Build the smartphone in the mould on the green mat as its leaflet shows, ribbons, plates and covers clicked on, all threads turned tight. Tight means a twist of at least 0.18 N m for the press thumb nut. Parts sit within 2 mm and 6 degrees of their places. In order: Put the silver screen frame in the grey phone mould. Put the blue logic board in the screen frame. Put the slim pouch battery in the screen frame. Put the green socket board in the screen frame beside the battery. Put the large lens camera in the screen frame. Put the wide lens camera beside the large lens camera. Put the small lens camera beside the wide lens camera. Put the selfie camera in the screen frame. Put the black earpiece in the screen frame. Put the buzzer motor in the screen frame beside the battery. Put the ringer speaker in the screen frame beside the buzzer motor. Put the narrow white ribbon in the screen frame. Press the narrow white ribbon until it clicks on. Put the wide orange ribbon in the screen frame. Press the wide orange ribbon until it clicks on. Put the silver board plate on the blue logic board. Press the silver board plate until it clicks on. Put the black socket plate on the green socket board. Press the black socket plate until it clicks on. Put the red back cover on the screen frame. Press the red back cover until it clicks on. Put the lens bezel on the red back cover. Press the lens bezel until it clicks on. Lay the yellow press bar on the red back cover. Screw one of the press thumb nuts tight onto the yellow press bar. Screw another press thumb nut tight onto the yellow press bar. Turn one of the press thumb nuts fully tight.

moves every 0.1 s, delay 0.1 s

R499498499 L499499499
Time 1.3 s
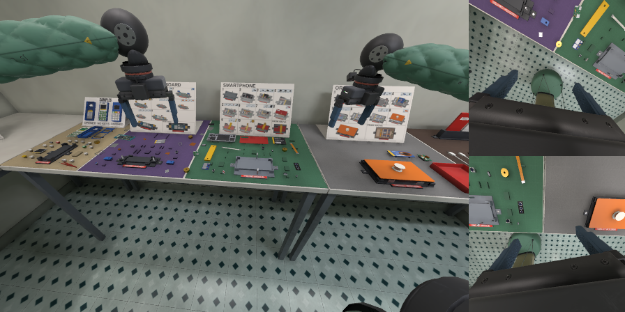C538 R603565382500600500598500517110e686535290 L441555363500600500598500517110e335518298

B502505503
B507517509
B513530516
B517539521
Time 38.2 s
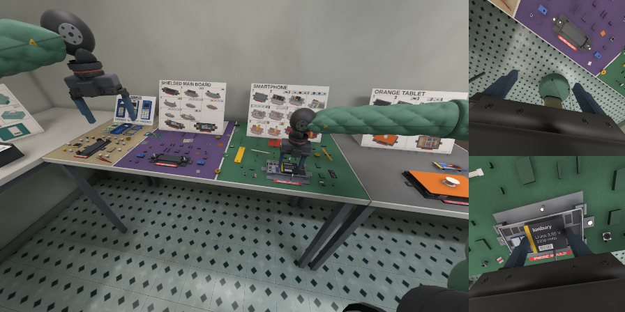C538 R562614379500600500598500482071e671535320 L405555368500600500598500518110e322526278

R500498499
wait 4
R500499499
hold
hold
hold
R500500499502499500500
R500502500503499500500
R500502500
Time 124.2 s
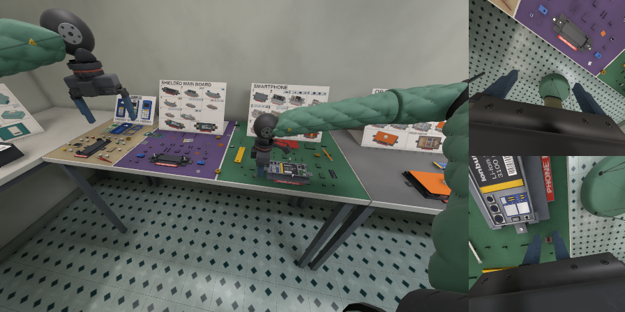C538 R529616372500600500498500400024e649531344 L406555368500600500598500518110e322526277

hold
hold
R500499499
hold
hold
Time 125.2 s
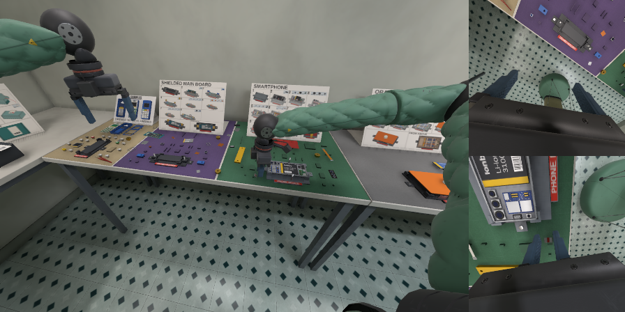C538 R529616371500600500490500401024e649530344 L406555368500600500598500518110e322526277

R499499496500527500500
R499499497500518500500
R500500498500510500500
hold
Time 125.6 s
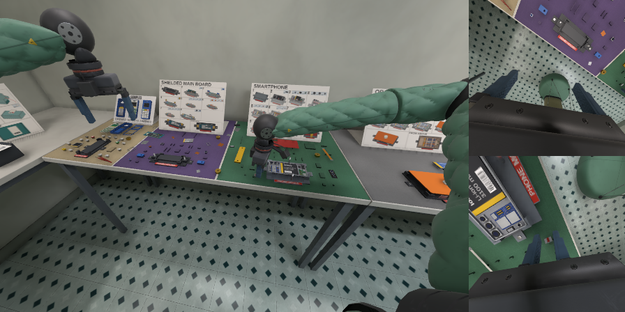C538 R529616370500600500458500409024e648529345 L406554368500600500598500518110e322526278

hold
hold
hold
R500497500500497500500
R500497500500492500500
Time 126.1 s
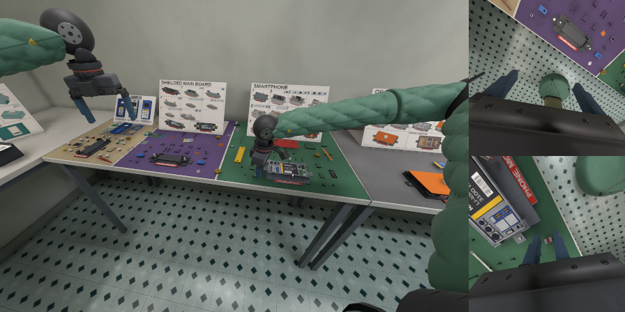C538 R529616370500600500456500410024e648530345 L406554368500600500598500518110e322526277

R500497501500484500500
R500497502500477500500e498501503
R500498503500474500500
R500500502500474500500
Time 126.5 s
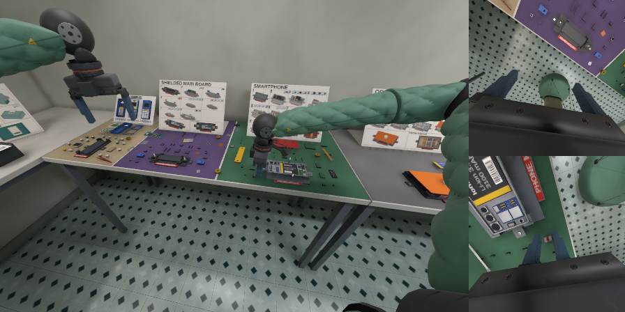C538 R528616371500600500481500402024e648530345 L406554368500600500598500518110e322526277

R500501501500481500500
R500501500500489501500e496500503
hold
R500499499501499500500
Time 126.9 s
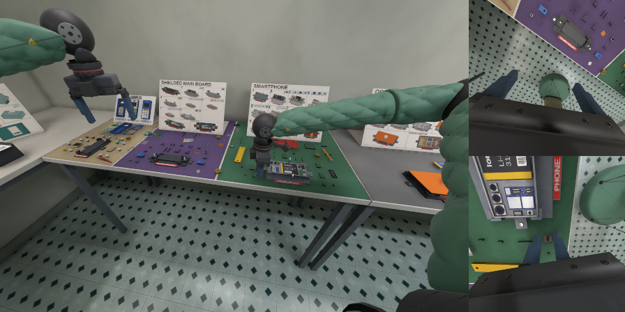C538 R528616372500600500506500400024e648530345 L406554368500600500598500518110e322526277

hold
R501498500500500500500
hold
hold
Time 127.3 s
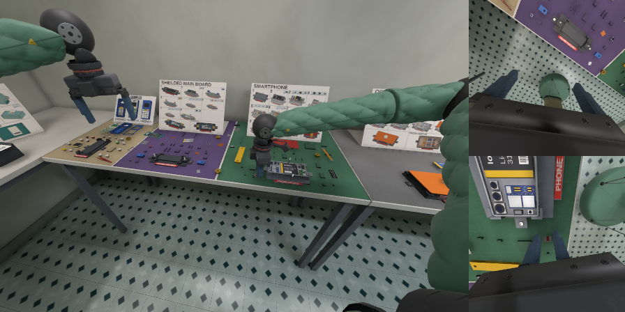C538 R528616372500600500506500400024e648530345 L406554368500600500598500518110e322526277

hold
R500498498500503500500
R500497498500508500500
R501497497500517500500
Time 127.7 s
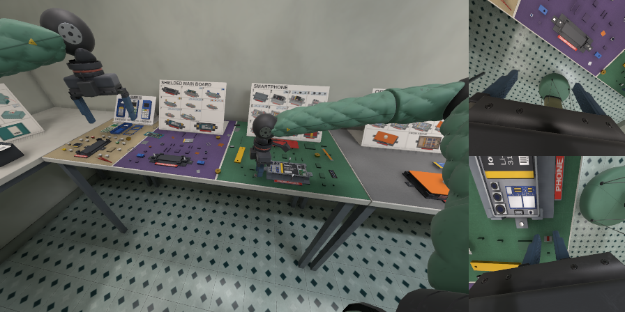C538 R528616372500600500504500400024e648530345 L406554368500600500598500518110e322526277

R502498496500525500500
R502499496500528500500
R502500496500527500500e498500502
R502501497500520500500e497499502
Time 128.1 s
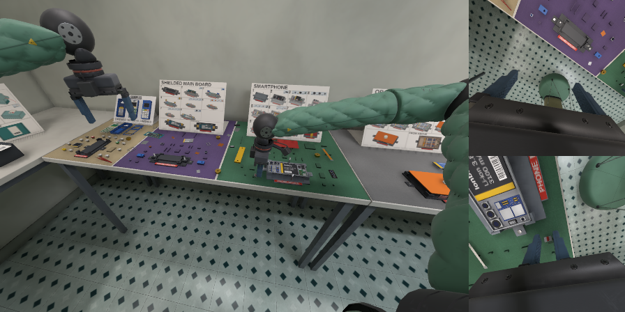C538 R529616371500600500467500406024e648530344 L406554368500600500598500518110e322526277

R501500498501511500500
R500499498500505500500
R500499499
R501499499500500500500
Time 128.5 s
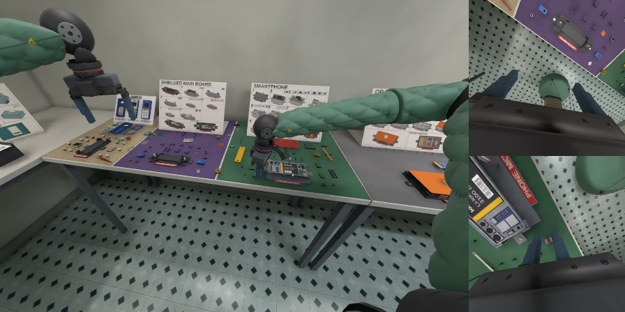C538 R529616370500600500453500412024e648529344 L406554368500600500598500518110e322526277

R501499499
hold
hold
R501498500500496500500
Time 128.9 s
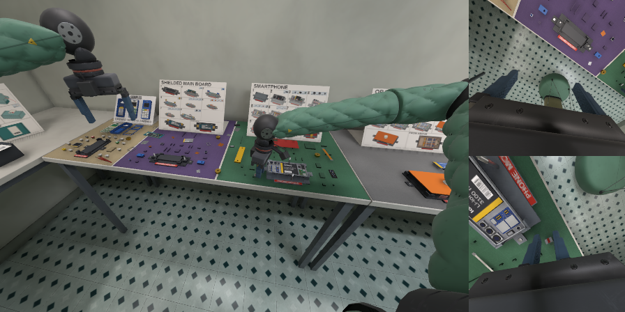C538 R529616370500600500453500412024e648529344 L406554368500600500598500518110e322526277

R501497500500492500500
R501497501500484500500
R501497502500476500500
R501499503500472500500e498501503
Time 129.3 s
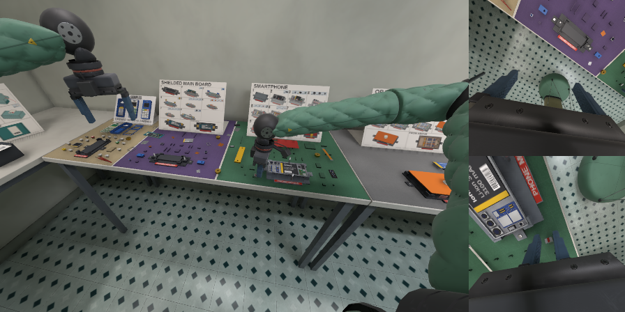C538 R529616371500600500474500403024e649530344 L406554368500600500598500518110e322526277

R501500503500472500500
R500500501500479500500
R500500500500489500500
R501500499501495500500
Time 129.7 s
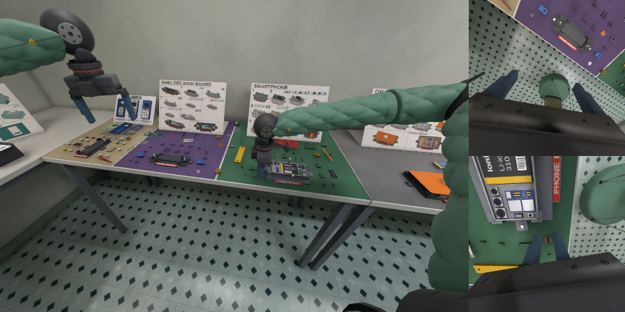C538 R529616372500600500504500400024e649530344 L406554368500600500598500518110e322526277

hold
hold
hold
hold
R498499499500506500500
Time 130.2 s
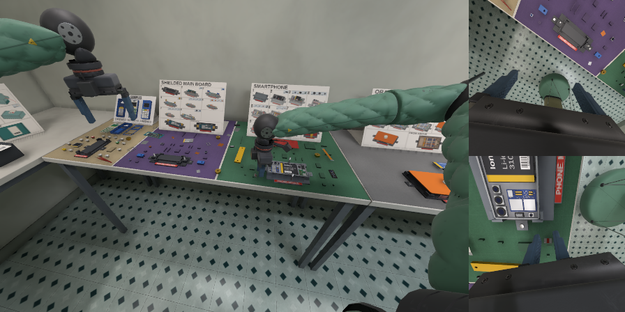C538 R529616372500600501506501400024e649531344 L405554368500600500598500518110e322526277

R497499499500511500500
R496501498500515501500e494499505
R496503498500516501500
R497504498500513500500
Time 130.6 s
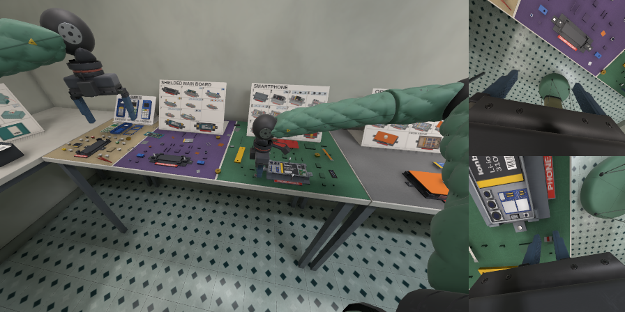C538 R528617372500600500486500401024e647530345 L406554368500600500598500518110e322526277

R498506498500509500500
R499506499
R500504499500501500500
R500502499
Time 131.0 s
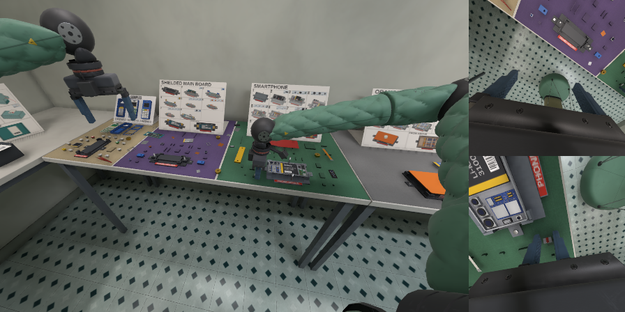C538 R527620372500600500478500402024e646531346 L406554368500600500598500518110e322526277

R500501499
hold
R501499499500500500497
hold
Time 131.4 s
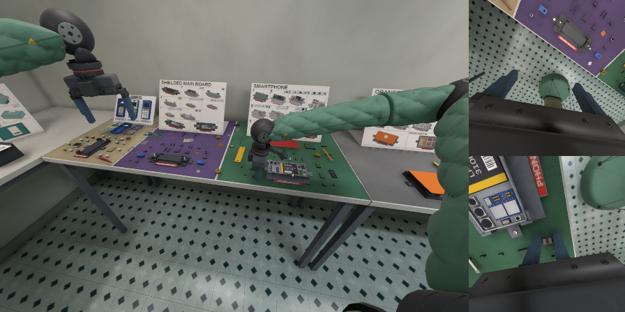C538 R527621371500600500478500402021e646531347 L406554368500600500598500518110e322526277

R501499499500500500497
hold
R500499499500500500497
hold
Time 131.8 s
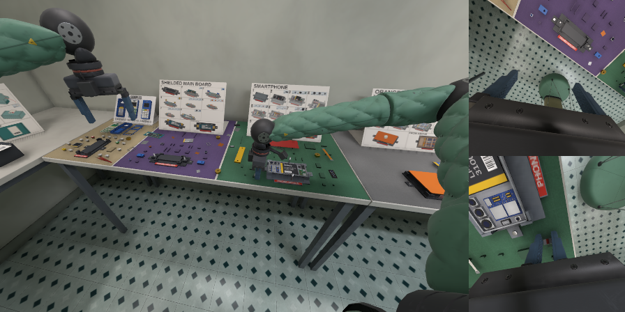C538 R527621371500600500478500402017e646531347 L406554368500600500598500518110e322526277

R500499499500500500497
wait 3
R500495499
R501491499
R504486500
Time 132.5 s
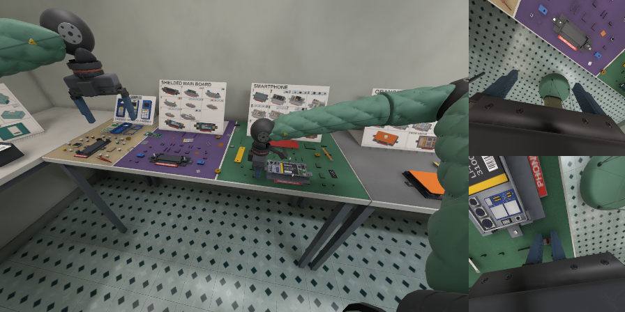C538 R527619371500600500478500402016e646531346 L406554368500600500598500518110e322526277

R509483501
R519481503
R529483505500499500500e521499481
R540488508e528502474
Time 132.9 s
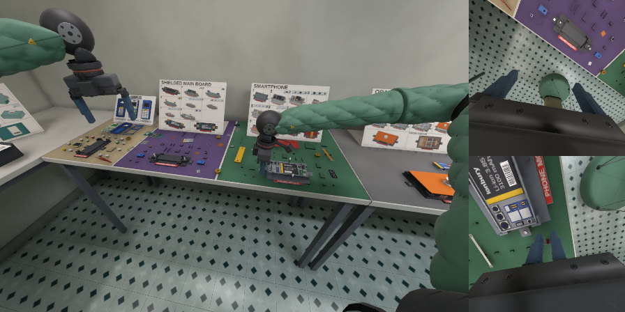C538 R533613373500600500478500402016e651530342 L406554368500600500598500518110e322526277

R549493510500499500500e533508468
R554497511500498500500e534512465
R556499512
R552501511500499500500
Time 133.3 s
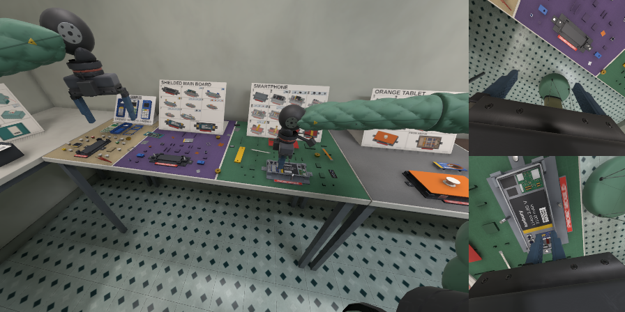C538 R556611378500600500481500402016e669534323 L405554368500600500598500518110e322526278

R548502510
R540503507500499499500e516510478
R528504505e508505488
R517503503
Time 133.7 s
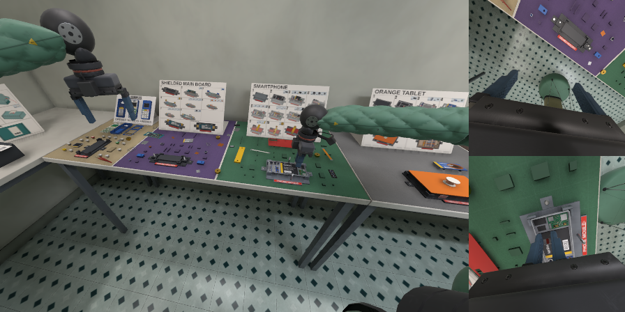C538 R574613382500600500482500402016e677540312 L405554368500600500598500518110e321526278

R508503501
R502501500
hold
hold
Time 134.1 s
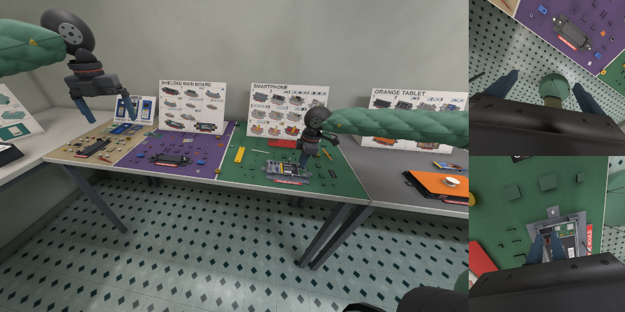C538 R576614383500600500482500402016e678541310 L405554368500600500598500518110e321526278

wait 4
R499498499
hold
hold
hold
R497501499
R495503499
R497502499
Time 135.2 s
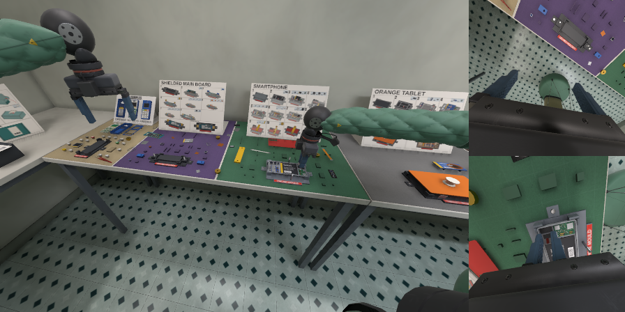C538 R575614383500600500482500402016e678540311 L405554368500600500598500518110e321526278

R499501499
hold
hold
hold
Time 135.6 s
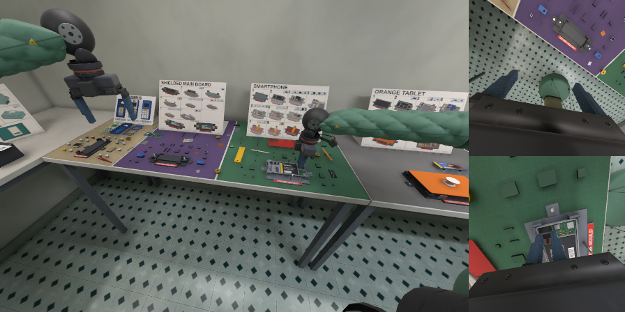C538 R575615383500600500482500402016e678540312 L405554368500600500598500518110e321526278

hold
hold
R499499499500499500513
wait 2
R500498499
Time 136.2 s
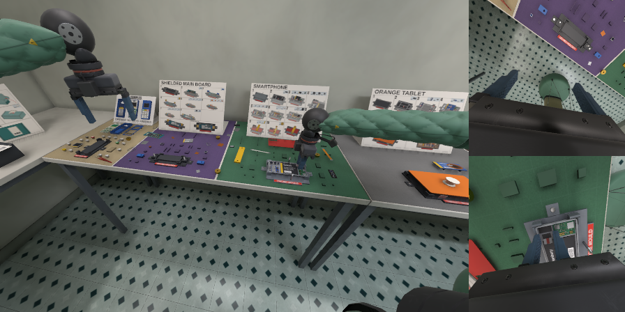C538 R575615383500600500483500402029e677541312 L405554368500600500598500518110e321526278

hold
hold
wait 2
R499495498501502500500
R499491498501505500500
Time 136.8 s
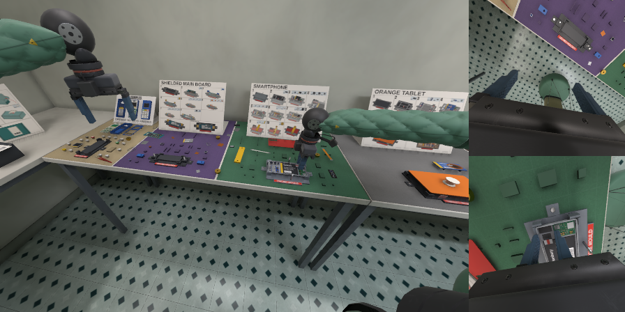C538 R575615383500600500482500402029e678541312 L405554368500600500598500518110e321526278

R499489498500512500500
R498489498500521500490
R497492497500532500500e497496505
R497496495500540500500e495494506
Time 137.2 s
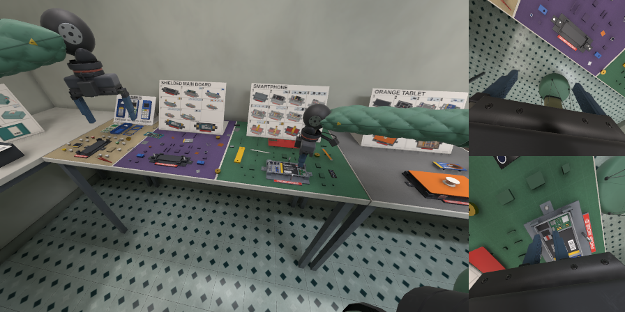C538 R574611382500600500453500412019e678540311 L405554368500600500598500518110e321526278

R496497495500544500500
R496498495500544500500
R496499495500544500500
R496499496500543500500e497498506
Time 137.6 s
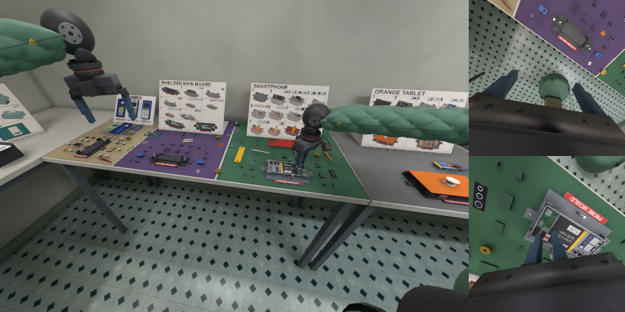C538 R572611380500600500409500459019e678539311 L405554368500600500598500518110e322526278

R497499496500541500500e496495506
R497498496500536500500e496496506
R497499496500526500500
R498499497500516500500
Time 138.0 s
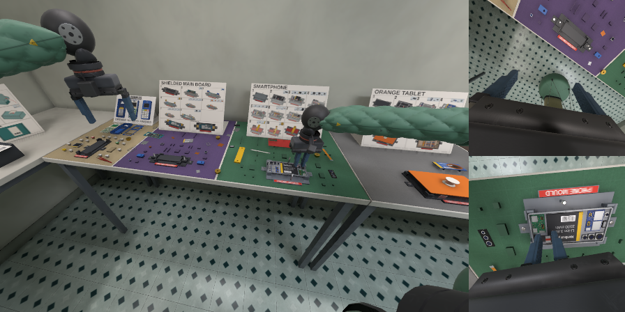C538 R571611379500600500400500507019e677539312 L405555368500600500598500518110e321526278

R499499498500507500500
R500499499500502500500
hold
hold
hold
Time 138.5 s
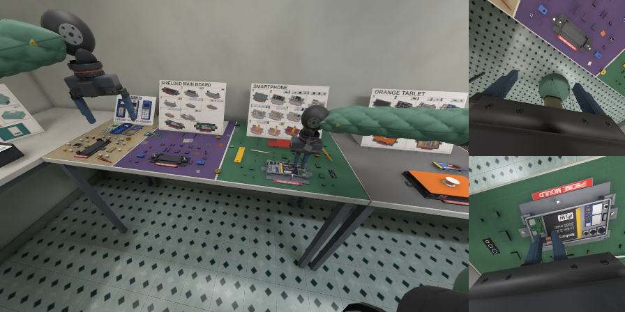C538 R571612379500600500401500517019e677539312 L405555368500600500598500518110e321526278

R500500502
R501503505501499500500
R501505506
R500505504501500499500
R500504502501500499500
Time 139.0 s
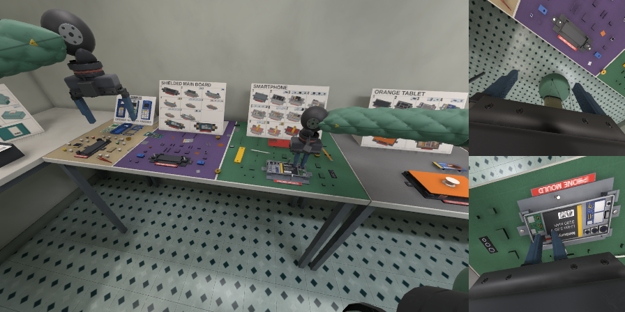C538 R572614381500600501401500516019e677539313 L405555368500600500598500518110e321526278

R500503500
R500502499
R500501499
hold
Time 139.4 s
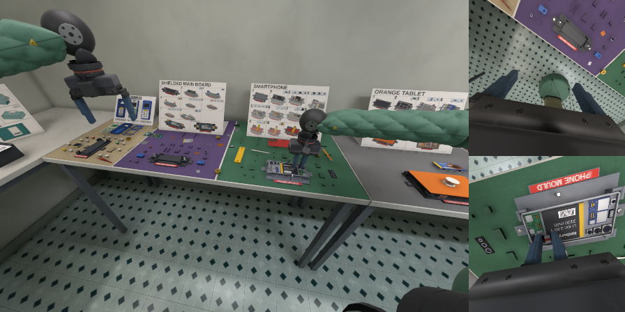C538 R572615381501600501401500516019e677540313 L405555368500600500598500518110e321526278

R500499499500500500497
hold
hold
R499498499500500500497
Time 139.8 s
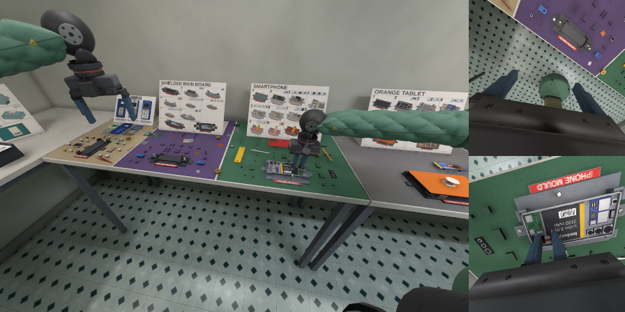C538 R572616381500600501401500516016e677540313 L405555368500600500598500518110e321526278

hold
R500499499500500500497
R500499499
R500499499501500500497
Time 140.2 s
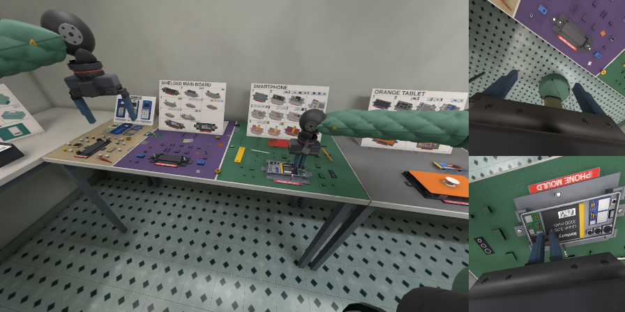C538 R572616381500600501401500516011e677540313 L405555368500600500598500518110e321526278

hold
R500498499500500500500
hold
R499499499
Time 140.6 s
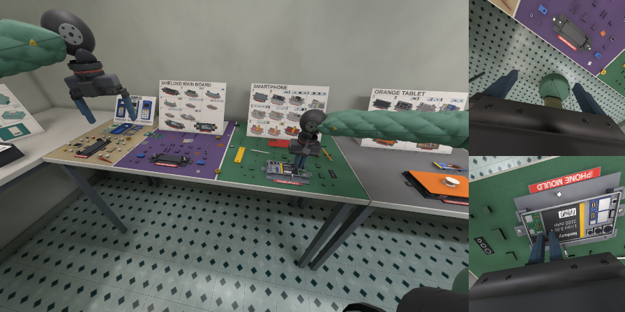C538 R572616381500600502401500516010e677540313 L405555368500600500598500518110e321526278

hold
hold
R500497499
R500496499
R502495499
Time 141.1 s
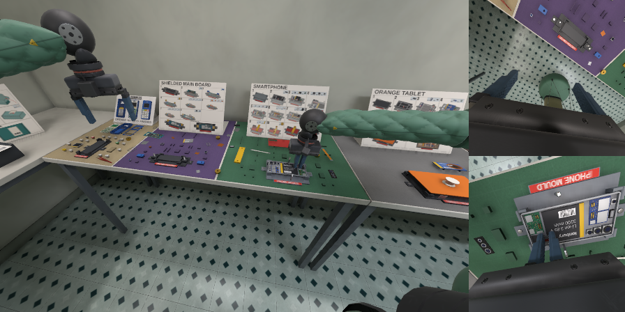C538 R572615381500600502401500516010e677540313 L405555368500600500598500518110e321526278

R504495498499501500500
R505495498
R504496499499501500500
R502498499
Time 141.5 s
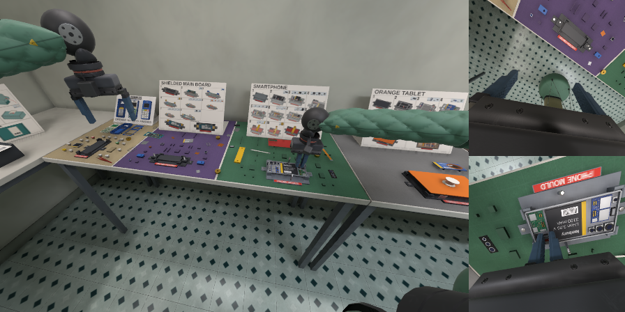C538 R574614381500600500401500517010e678540311 L405555368500600500598500518110e321526278

hold
hold
R500498499
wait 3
R499501499500501500500
R499503499
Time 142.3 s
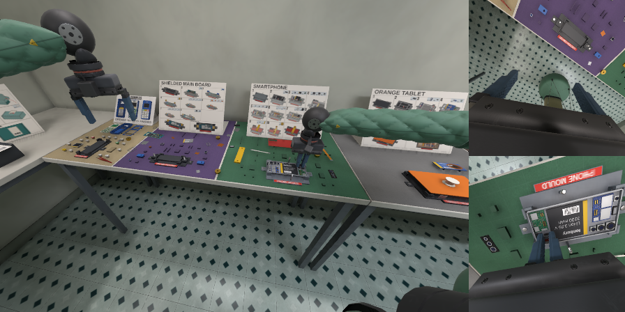C538 R574614381500600500402500517010e678540311 L405555368500600500598500518110e321526278

R500503499
R500502499
hold
hold
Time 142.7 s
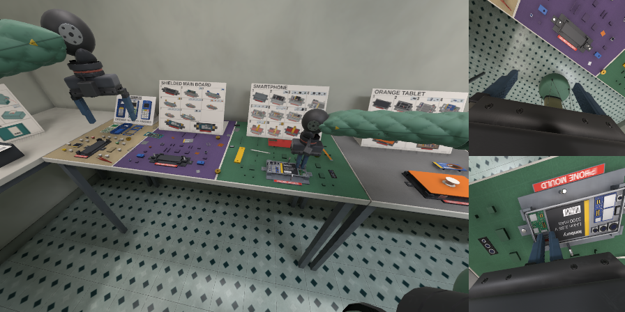C538 R574616381500600500402500518010e678541311 L405555368500600500598500518110e321526278

hold
hold
hold
hold
hold
hold
hold
R500498499
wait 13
R500499499500500500513
hold
hold
hold
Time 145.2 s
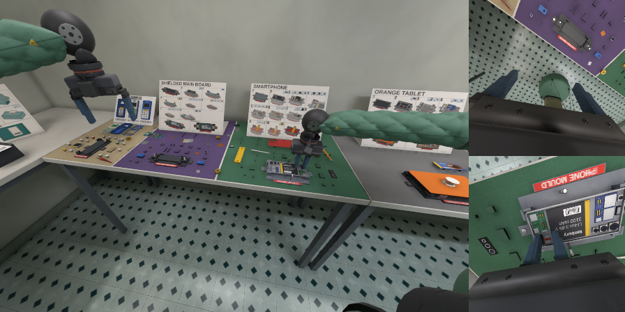C538 R574616381500600500402500518023e678541311 L405555368500600500598500518110e321526278

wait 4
R500494499
R498490500501498500500e496493505
R492487503501494500500
R484486509500490500497
